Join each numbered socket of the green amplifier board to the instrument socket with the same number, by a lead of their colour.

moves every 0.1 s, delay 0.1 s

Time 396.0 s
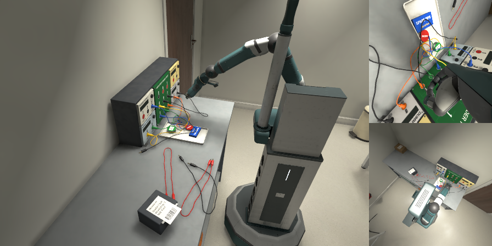C536 R504673568463556574441547435000t517539606i519551608m506544568e610581526

R500500499 B500500570
Ri500499499 B500500571
B500500569
B500500565
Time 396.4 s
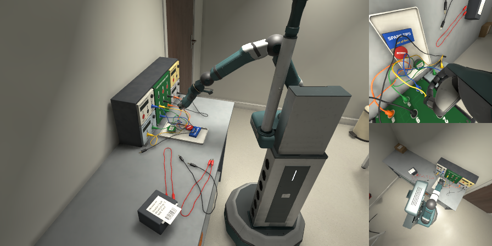C536 R492673536449556565456547424000t517539606i519551608m506543568e605581518

B500500556
B500500544
R500499501 B500500531
B501500517
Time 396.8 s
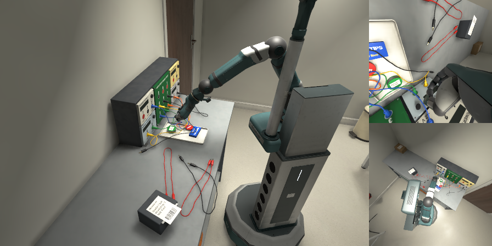C536 R488673508438556555470547417000t517539606i519551607m506544568e602581510

R500500502
hold
R501500500
hold
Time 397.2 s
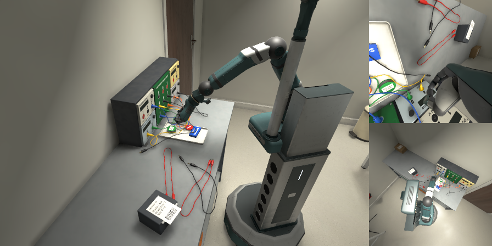C536 R488672505437556553472548417000t517539606i519551607m506544568e602581509

hold
hold
R499498497496504501500
R497496494491508501500
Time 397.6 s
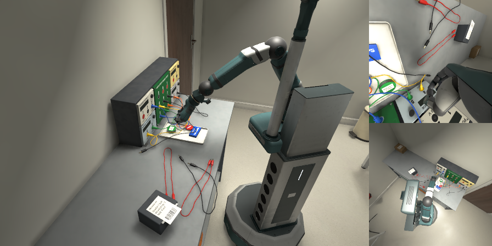C536 R488672504437556553471547416000t517539606i519551607m506544568e602581509

R494494491486513502500
R493493488481517502500
R492492485477520502500
R489492484475521502500t500502499i500498499
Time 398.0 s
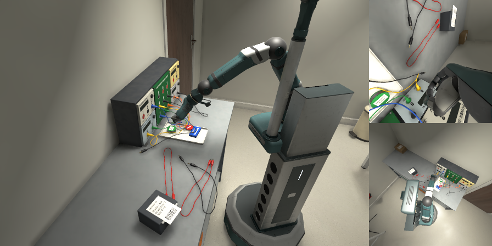C536 R486670500447567551451526416000t517539606i519551607m506544568e601581508

R483496485476519503500
R476503486480516502500
R464514488487510501500
R453524491493505501500
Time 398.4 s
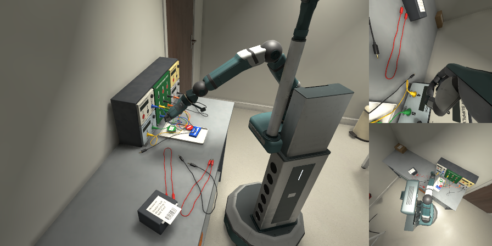C536 R477670494457581540430498429000t517539606i519551607m506543568e597584507

R449529492496503501500
R449529492497502501500
R451527492497502501500
R454526493497502501500
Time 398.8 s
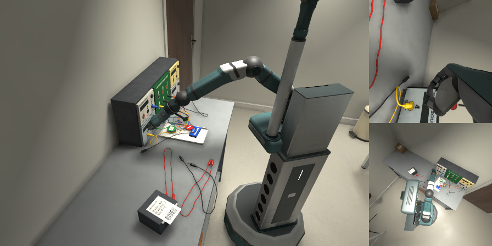C536 R455683490460584537426494433000t517539606i519551607m506543568e578602504

R461522494498501502500
R468520495498501502500
R479522496
R489526498499500501500
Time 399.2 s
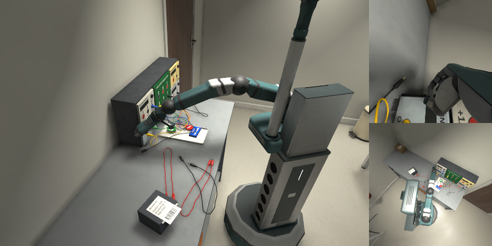C536 R439693488460585535424491435000t517539606i519551607m506543568e566624503

R496524499
R499520501t500505498i501495497
R499512501t501509495i502491494m500501499
Rt501511494i502490493m500500497
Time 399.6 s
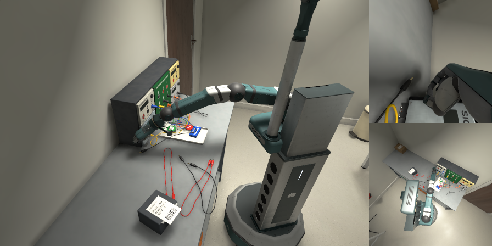C536 R437702487460585535424490436000t518540605i519551607m506544568e563634502

Rt501510494i502491494m500500497
R500501500t500506497i501495497m500500497
Rt499501499i500499500m500500497
Rt499499499i500501500m500501498
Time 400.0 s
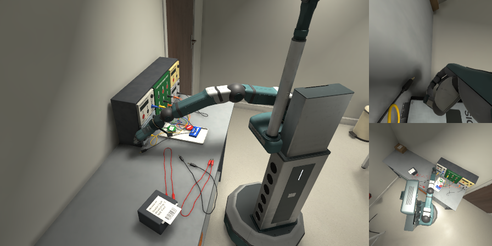C536 R437703487459585535424490436000t518540605i520550607m506544565e563634502

Rt499501498i500499499m500500501
R500502500t500505496i501495496
R500505500t500509495i502491494m500500501
R500506500i502492495m500501499
R500506500t500508496
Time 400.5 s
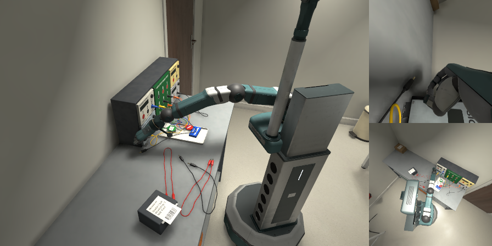C536 R437704487459585535424490436000t518540604i519551606m507544565e562635502

R500506500t500506497i502494496m500501498
R499506500t500501499i501498499m500501497
R499506500t499497501i500502501
R500506500t499499500i497501500m500499501
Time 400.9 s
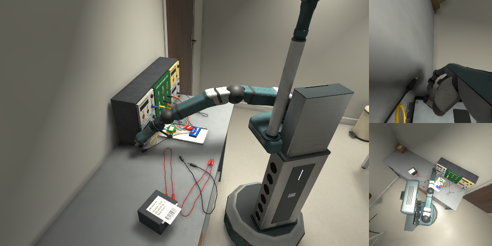C536 R437706487459585535424490436000t519540604i523550606m507545563e562636502

R500506500t500504498i500496497m500499503
R500506500t500508495i501492494
R500506500m500500501
R500506500t500507496m500500499
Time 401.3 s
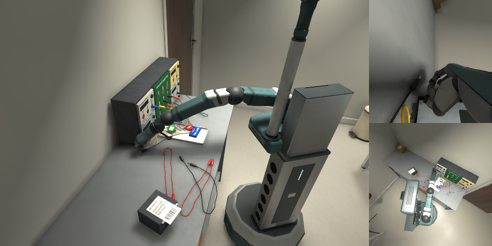C536 R437708487459585535424490436000t519540603i521551606m507545564e562638502

R500507500t500504498i502495498m500501497
R500507500t499500500i501499500
R501506500t499497502i500502502
R501505499t499498501i499502501m500499502
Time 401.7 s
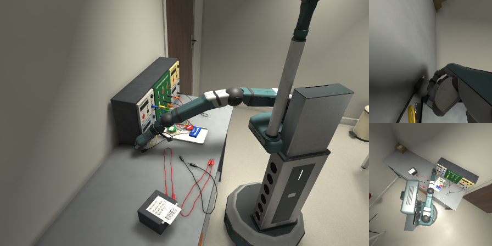C536 R437711487459585535424490436000t519540603i522551606m507545562e561640502

R501505499t500503498i500497497m500499504
R502506499t501508495i502491494m500499503
R502506499t501508496m500500501
R502505498t500504499i501496499m500500497
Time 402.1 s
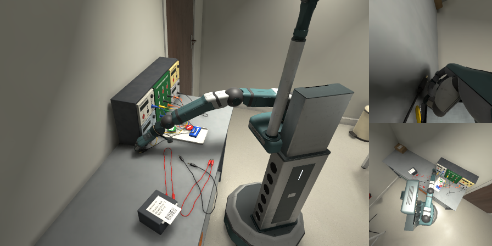C536 R438714487459585535424490436000t518540603i520551605m507545565e561640502

R503503498t500499501i501501501
R504501497t500498501i501502501m500501498
R505499497500499500500i500502501m500500502
R506500497m500499504
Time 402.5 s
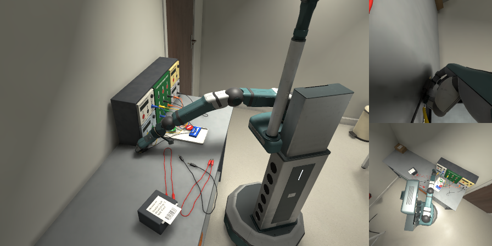C536 R439715486459585534424490435000t518539604i520552607m507545562e562640501

R505500497t500505498i500495497m500499504
R505500497t501508497i501492496m500500501
R505500496500499500500t500504499i500496498m500501498
R505500496i499497499
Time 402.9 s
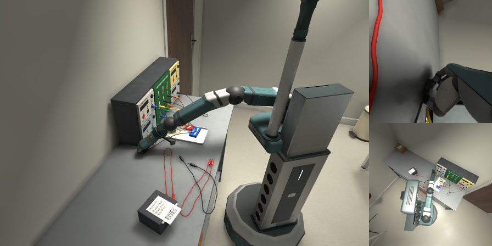C536 R441715485459585534425490435000t518540604i521550606m507544566e562636501

R505501497t501504499i498497499
R504500497t501506498i500495497m500500499
R505500497500499500500t502507497i501493496
R505500497t501508496i500492495
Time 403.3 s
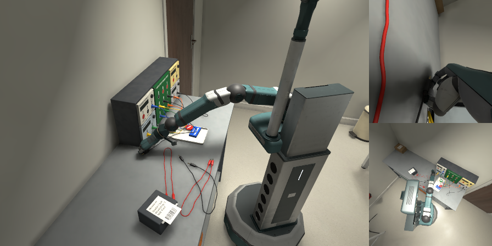C536 R443715483459585534426490434000t517540605i521550607m507545563e563634500

R505500497
R505500497t502510495i502490494
R505500497
R505500497500499500500
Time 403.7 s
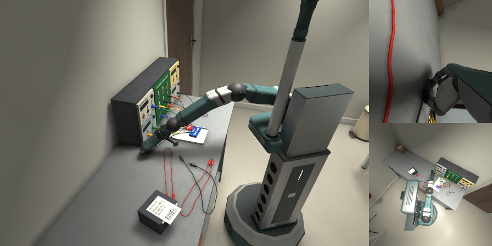C536 R445715482458584533426490433000t517541605i520550607m507545563e564631500

R505500497
R505500497
R505500497
R505500497500499500500
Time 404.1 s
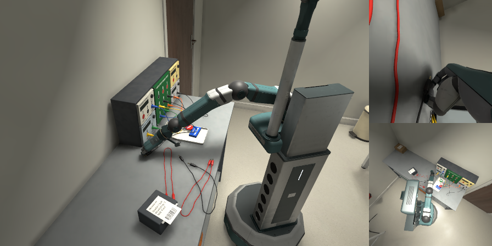C536 R447715480458584533427490433000t517541605i520550607m507545563e565629499

R505500497
R505500497
R504500497t502508496i502491495m500501498
R504500497500499500500t501503498i501496497m500501497
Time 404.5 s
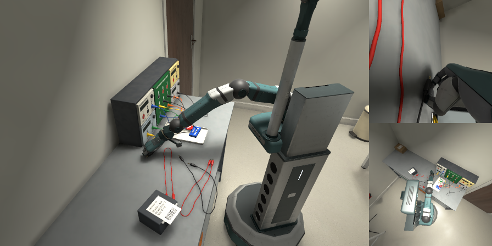C536 R449715479457584533427490432000t517541605i520550607m507545563e565627498

R505500496t501499500i500500499m500501498
R505500496m500499502
Rm500499505
R501500500m500498505
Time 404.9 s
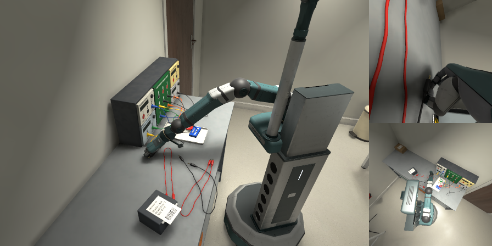C536 R451715477457584532428490431000t517540605i519551607m507546561e566625498

Rm500499504
Rm500500503
Rm500500502
hold
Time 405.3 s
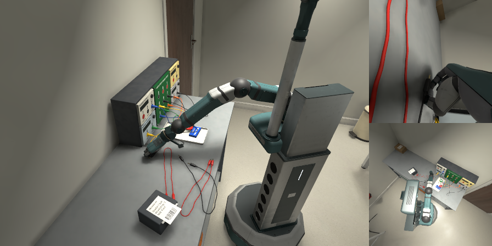C536 R451715477457584532428490431000t517539605i519551607m507544567e566625498

R500500500
R500500499
hold
hold
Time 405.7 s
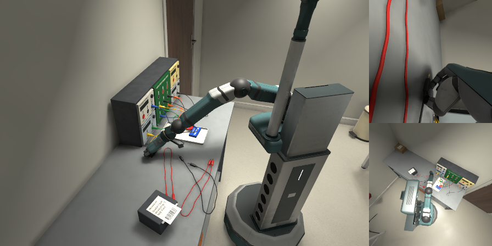C536 R451715477457585532428490431000t517539605i519551607m507544567e566625498

hold
Rt500501500
hold
hold
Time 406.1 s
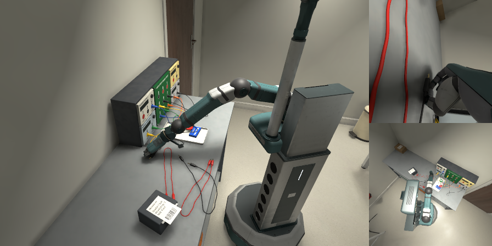C536 R451715477457585532428490431000t517539605i519551607m507544567e566625498

Ri501498500
hold
R499497501
R497492502t501502500i500498499
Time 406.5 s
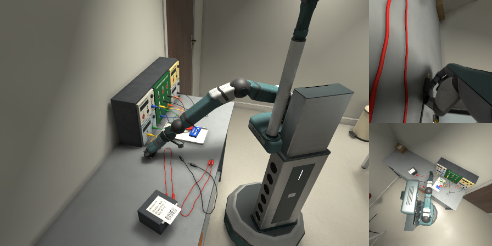C536 R451715477457584532428489431000t517539605i520551607m507544568e566625498

R496485503499501500500
R499479502496503499500
R502480501492507498500t500501499i500499499m500500501
R503486501484513497500t500496500i499505500m500500503
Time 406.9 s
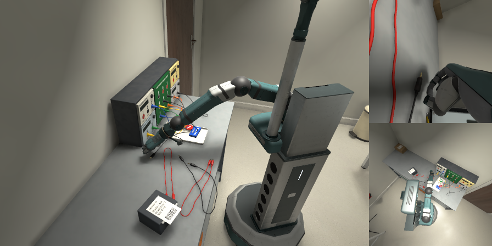C536 R450709478459586531426488433000t517540606i520551608m507544568e567623498

R503492502479518497500t500491501i498512500m500500505
R505496502477519497500t500488502i498514500m500500502
R505497502476520497500m500500502
R505498503475520496500t500495500m499500502
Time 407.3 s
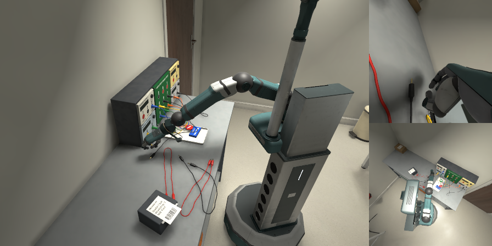C536 R452705478468594514412476458005t517532607i518561608m507544572e569618500

R505499503475520497500t500499499m499500503
R506499503475520497500
R506499503475520497500m500500501
R506500503475520497500
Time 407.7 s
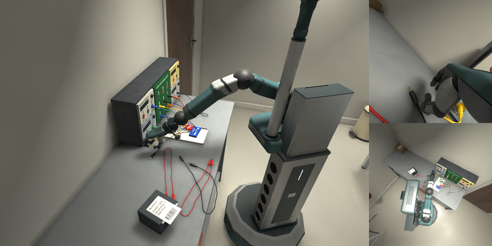C536 R455705478472595486404472497012t517528606i518566608m506544574e570615502

R506501503475519497500
R506501503474519497500
R506501503475518497500
R506502502478516497500
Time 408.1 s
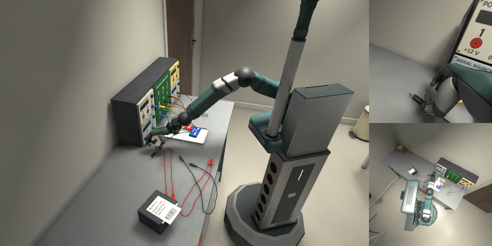C536 R457705478468586459408482534012t517528606i518566608m506544574e571613503

R505501502481513498500
R504500501486510499500
R503500501492506499500
hold
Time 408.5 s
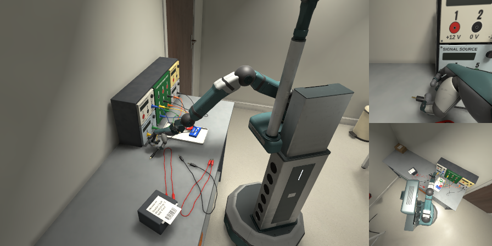C536 R459705478460572444417498556012t517528606i517566608m506544574e571612503

R500500500499501500500
hold
R500500500
R499502499
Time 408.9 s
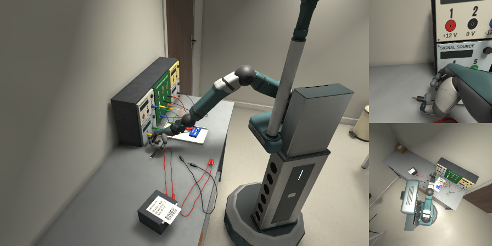C536 R459705478459571442418500558012t517528606i518566608m506544574e571612503

R498508496500499500500
R496513493
R496515493500499500500
R497515494
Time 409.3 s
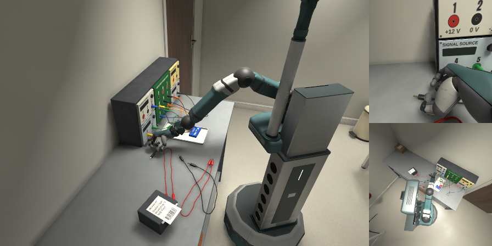C536 R458708476460571442418500557012t517528606i517566608m506544574e570615502

R498514497
R499512499
R500511500
R500509500t500505500i500495500
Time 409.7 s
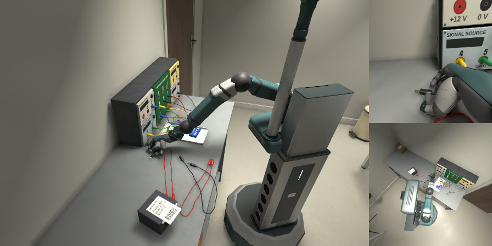C536 R457714475460571442417500556012t517528606i517566608m506544574e568620501

R500506500
R501505500
R501505499i501495500
R501505499
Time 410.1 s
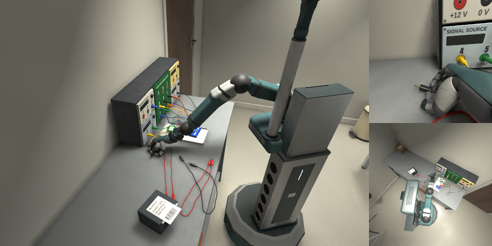C536 R457716475460570441417500556006t518532606i518562607m506543574e567621501

Ri500496500
Rt499497500i500496500
Rt499499500i499500500
Rt500503499i501497499m500500499
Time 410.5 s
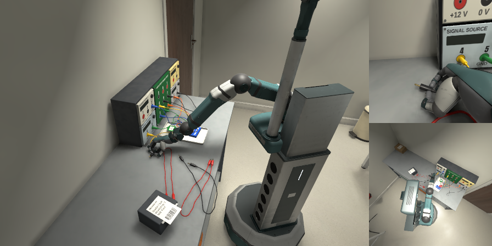C536 R457716475460570441417500556003t518533606i518558607m506543574e567622501

Rt500508497i501494497m500500497
R501501499t500510496i501492496
R501492499t500509496i501492496m500500497
R502480499m500500497
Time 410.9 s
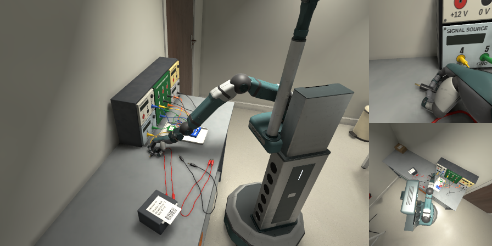C536 R457716475460571442417500556001t518534605i519557606m506544572e567621501

R503466500t500506497i501493497m500500497
R506458500t500503499i501496499m500500497
R514457499500499500500m500500497
R524457498m500500497
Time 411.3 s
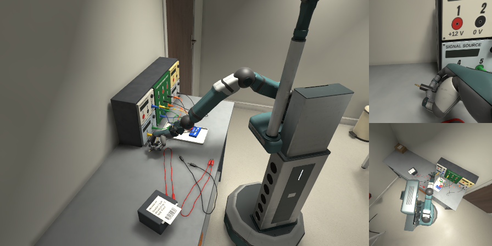C536 R458703475460571441417500556001t518534606i519557607m506544568e572612502

R533456497500498500500t500504498i500495498m500500497
R538456497t501505498i501494497m500500497
R540457497500498499500t500506497i501493496m500501498
R540458498t501508497i502492496
